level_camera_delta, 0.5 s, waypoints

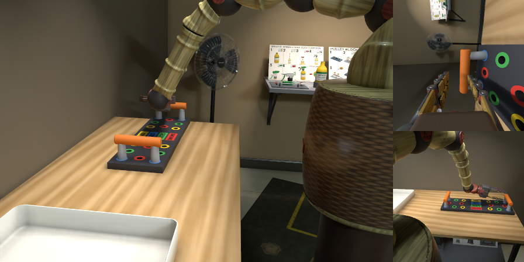R -118 322 1428, 4 24 97, 2 97 -24, 50. Base. Camera 444, 1 31 95, 100 -3 0

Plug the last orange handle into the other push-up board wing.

R496441494452479514530 B500500500
